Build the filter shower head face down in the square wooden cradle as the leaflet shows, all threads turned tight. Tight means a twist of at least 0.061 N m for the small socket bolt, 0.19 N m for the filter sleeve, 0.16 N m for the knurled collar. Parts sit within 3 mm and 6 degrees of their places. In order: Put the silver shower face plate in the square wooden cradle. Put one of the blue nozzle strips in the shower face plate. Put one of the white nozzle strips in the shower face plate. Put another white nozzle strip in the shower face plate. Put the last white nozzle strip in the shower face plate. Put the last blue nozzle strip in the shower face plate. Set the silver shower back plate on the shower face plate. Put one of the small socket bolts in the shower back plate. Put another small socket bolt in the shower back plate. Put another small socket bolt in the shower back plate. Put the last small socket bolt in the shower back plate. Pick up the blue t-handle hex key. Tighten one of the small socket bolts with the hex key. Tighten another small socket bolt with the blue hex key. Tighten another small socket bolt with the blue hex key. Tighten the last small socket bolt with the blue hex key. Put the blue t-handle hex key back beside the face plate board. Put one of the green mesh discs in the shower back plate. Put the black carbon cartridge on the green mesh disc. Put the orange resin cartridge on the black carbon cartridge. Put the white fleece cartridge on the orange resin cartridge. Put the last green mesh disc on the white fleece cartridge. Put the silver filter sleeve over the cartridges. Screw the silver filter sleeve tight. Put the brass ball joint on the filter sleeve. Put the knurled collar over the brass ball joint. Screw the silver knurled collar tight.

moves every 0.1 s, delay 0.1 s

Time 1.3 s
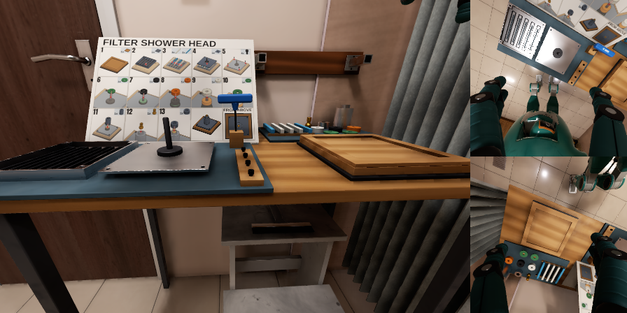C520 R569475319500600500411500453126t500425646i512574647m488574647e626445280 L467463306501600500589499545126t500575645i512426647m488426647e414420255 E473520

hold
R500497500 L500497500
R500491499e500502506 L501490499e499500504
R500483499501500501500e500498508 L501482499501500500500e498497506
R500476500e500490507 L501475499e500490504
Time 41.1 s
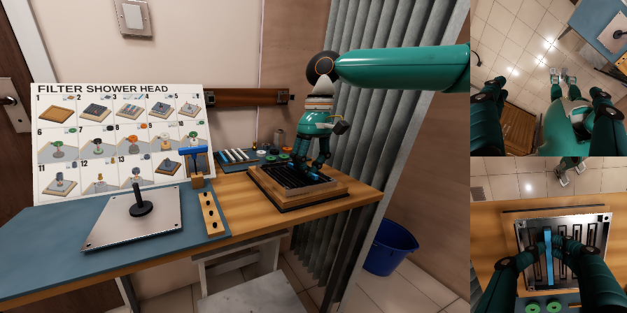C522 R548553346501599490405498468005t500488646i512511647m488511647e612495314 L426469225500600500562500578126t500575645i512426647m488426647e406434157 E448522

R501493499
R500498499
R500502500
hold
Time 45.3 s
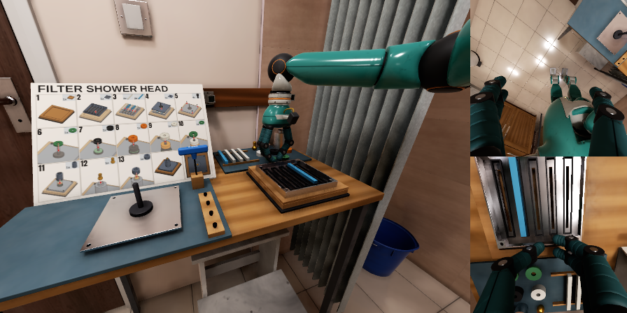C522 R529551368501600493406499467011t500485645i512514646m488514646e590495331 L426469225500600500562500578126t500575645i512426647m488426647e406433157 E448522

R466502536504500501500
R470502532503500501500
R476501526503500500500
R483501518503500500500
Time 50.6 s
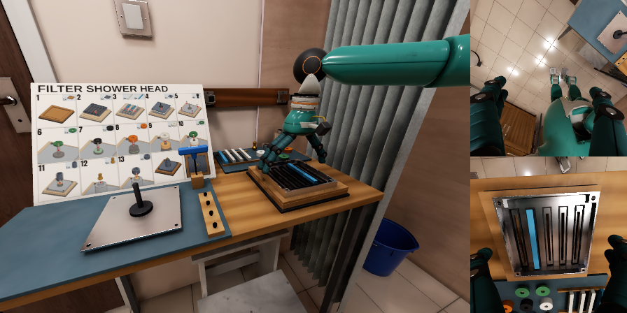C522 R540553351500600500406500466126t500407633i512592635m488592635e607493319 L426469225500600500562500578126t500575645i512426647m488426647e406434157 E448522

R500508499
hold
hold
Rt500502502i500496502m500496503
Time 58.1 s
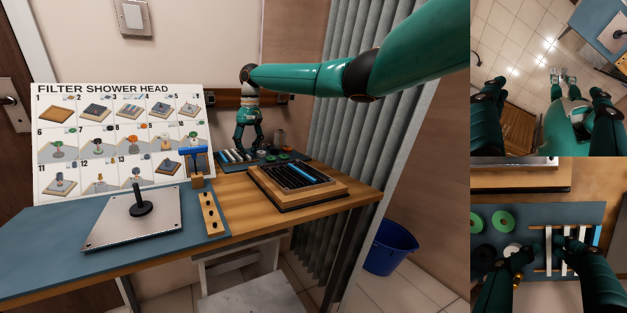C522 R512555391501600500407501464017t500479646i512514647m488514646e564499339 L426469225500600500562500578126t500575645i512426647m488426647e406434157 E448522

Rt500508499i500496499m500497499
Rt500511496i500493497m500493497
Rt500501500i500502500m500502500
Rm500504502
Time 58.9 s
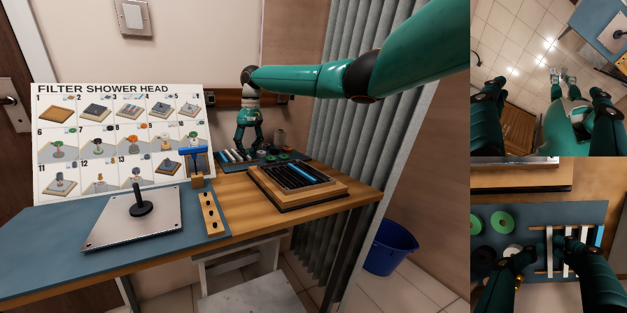C522 R513556392500600500406500466011t500485646i512514646m488513647e565499338 L426469225500600501562500578126t500575645i512426647m488426647e406434157 E448522

R501505500500502500500
R501504500
R501504501
R501504501
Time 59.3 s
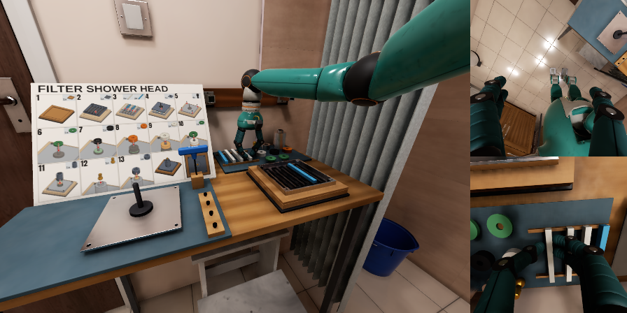C522 R513559392500600500405500468011t500485646i512514646m488514647e565500338 L426469225500600501562500578126t500575645i512426647m488426647e406434157 E448522

R501503500
hold
hold
Rt500503500i500498500m500498500
Rt500505500i500495500m500495500
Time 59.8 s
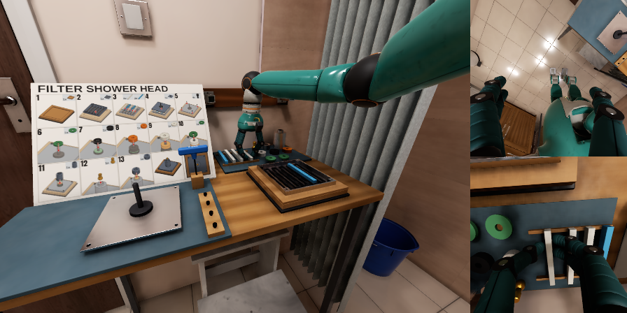C522 R514560392500600500405500468011t500485646i512514646m488514647e565501338 L426469225500600501562500578126t500575645i512426647m488426647e406434157 E448522

Rt500505500
Rt500501500i500498500m500499500
Rt500504498i500498499m500498499
Rt500507497i500496498m500495498
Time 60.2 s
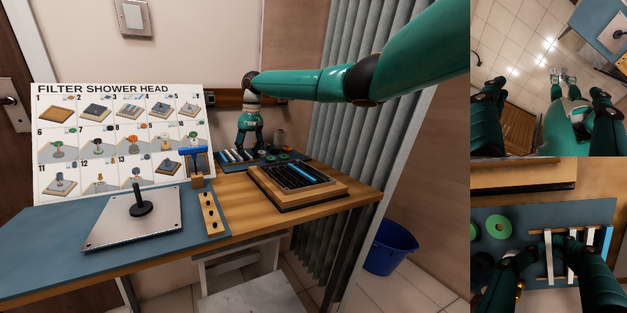C522 R514560392500600500405500468007t500487646i512512647m488512647e565501338 L426469225500600501562500578126t500575645i512426647m488426647e406434157 E448522

Rt500508497
Rt500508497i500494498m500494498
hold
Rt500507497
hold
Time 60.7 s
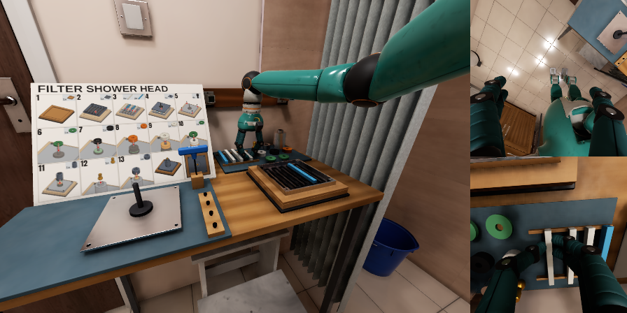C522 R514560392500600500405500468005t500489646i512511647m488512647e565501338 L426469225500600500562500578126t500575645i512426647m488426647e406434157 E448522

hold
R500497500
R500493500
R500491500
R500491500
R504491496499500500500
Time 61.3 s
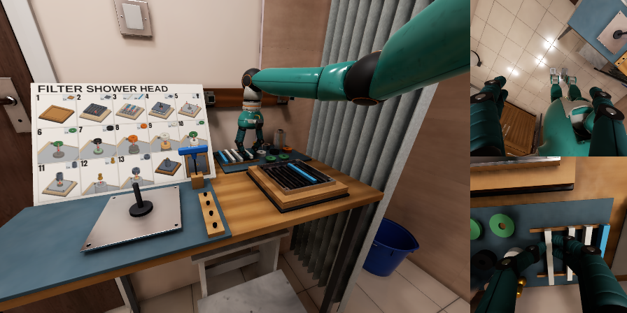C522 R514557392500600500405500468005t500489646i512511647m488512647e565500338 L426469225500600501562500578126t500575645i512426647m488426647e406434157 E448522

R510491490
R520491482498500499500
R528491474497499499500
R534493469
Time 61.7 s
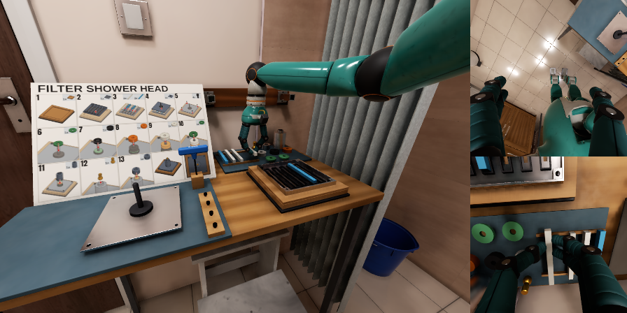C522 R518553388500600499405500468005t500489646i512511647m488512647e572498337 L426469225500600500562500578126t500575645i512426647m488426647e406434157 E448522

R537495465498500499500
R539495464497500499500e546482481
R539495464497500499500e542483479
R538496464497500498500e540486476
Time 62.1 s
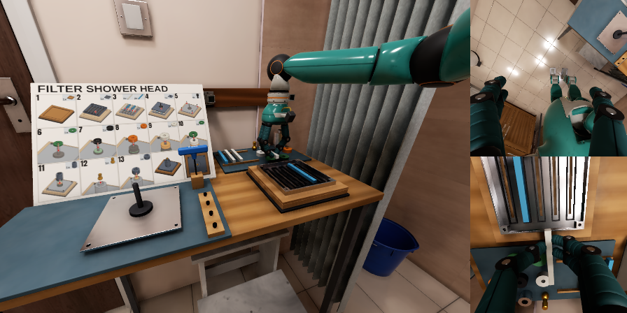C522 R533550373502600496406500467005t500489646i512511647m488512647e592491331 L426469225500600501562499578126t500575645i512426647m488426647e406434157 E448522

R538496464
R535498468497500499500
R531500472497500499500
R522504480
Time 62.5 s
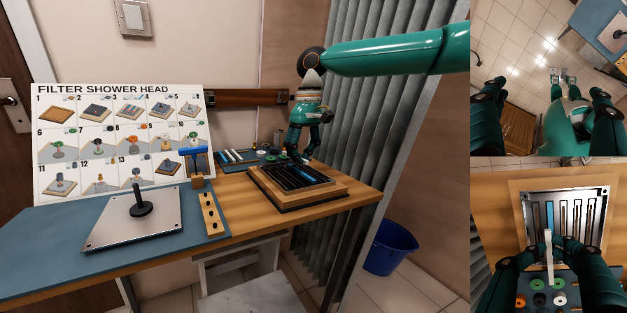C522 R549549358503600493406501467005t500489646i512511647m488512647e608487319 L426470225500600501562499578126t500575645i512426647m488426647e406434157 E448522

R514507487498500499500
R507508494
R502507498499500499500
R500504500
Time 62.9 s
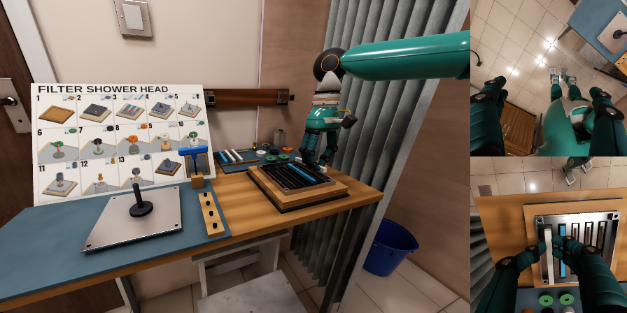C522 R556551352504599491406501467005t500489646i512511647m488512647e614489313 L426470225500600501562500578126t500575645i512426647m488426647e406434157 E448522

hold
hold
R500501500
R499502500
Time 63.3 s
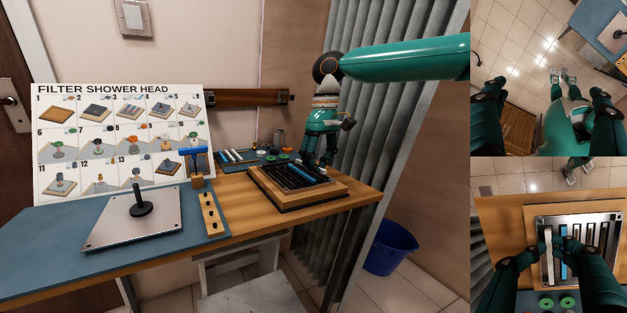C522 R556552352505599490406501467005t500489646i512511647m488512647e614489314 L426469225500600501562500578126t500575645i512426647m488426647e406434157 E448522

R499502500
R500503500
R500504500
R500504500
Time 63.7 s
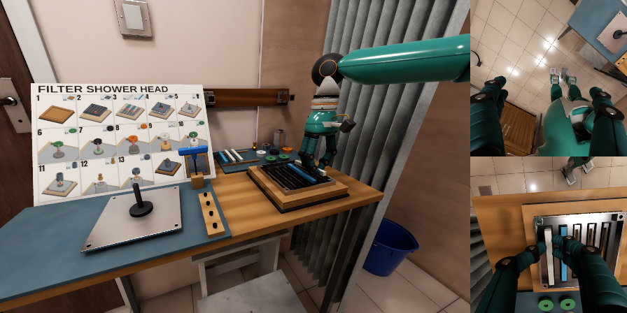C522 R556554352505599490406501467005t500489646i512511647m488512647e614489314 L426469225500600500562500578126t500575645i512426647m488426647e406434157 E448522

R500504500
R500504500
R499503501
R499501502
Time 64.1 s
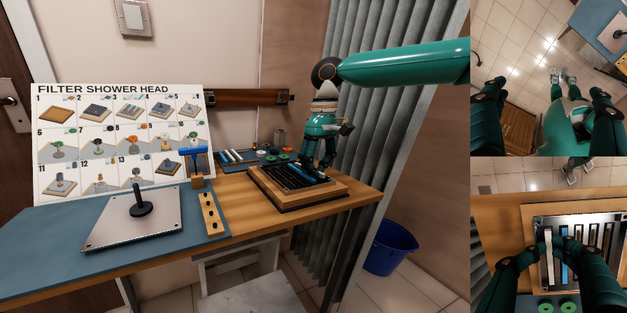C522 R556555352505599490406501467005t500489646i512511647m488512647e613490314 L426469225500600500562500578126t500575645i512426647m488426647e406434157 E448522

hold
hold
Rt500505498i500496498m500495498
Rt500502499i500498499m500498499
Rt500499500i500501500m500501500
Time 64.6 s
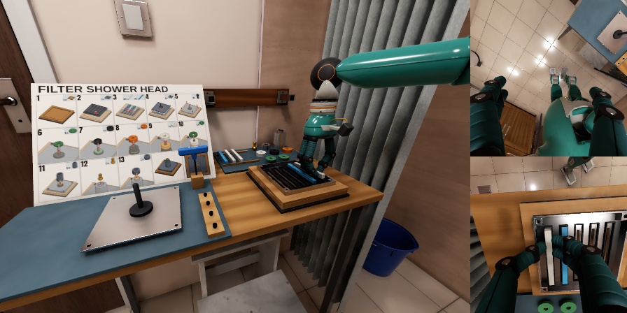C522 R555555352505599490406501467006t500489646i512511647m488512647e613490314 L426469225500600501562500578126t500575645i512426647m488426647e406434157 E448522

Rt500498500i500502500m500502500
Rt500497500i500504500m500504500
Rt500497500
Rt500497500
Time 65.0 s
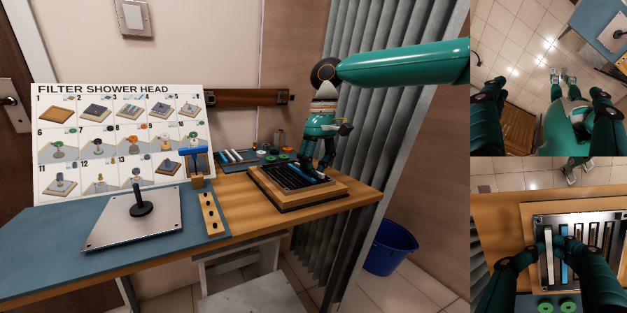C522 R555555352505599490406501467010t500487646i512514647m488514647e613490314 L426469225500600501562500578126t500575645i512426647m488426647e406434157 E448522

Rt500497500
Rt500497500
Rt500497501
Rt500497501
Rt500496501
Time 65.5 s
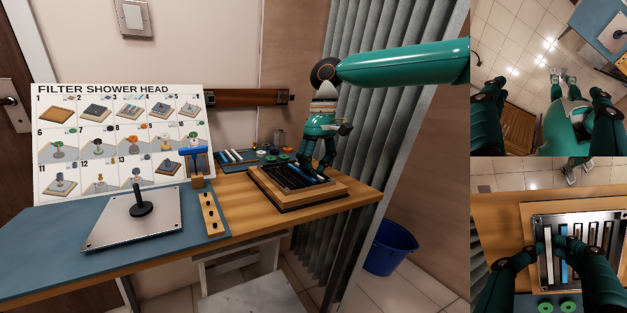C522 R555555352505599490406501467013t500485645i512516647m488516647e613490314 L426470225500600501562500578126t500575645i512426647m488426647e406434157 E448522

hold
R500500500t500498501i500499500m500499500
R498495502t500503499i500497499m500496499
R495490505t500506498i500495498m500494498
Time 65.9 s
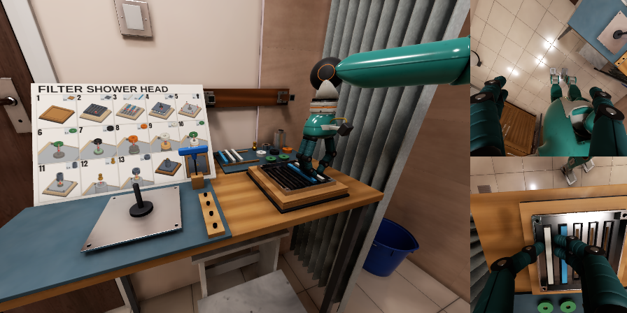C522 R555555352505599490406501467014t500484645i512516647m488516647e613490314 L426470225500600500562500578126t500575645i512426647m488426647e406434157 E448522

R485491512501500501500t500501500i500499500m500499500
R474497519502500501500t500498501
R464500526502500501500
R457499531502500501500
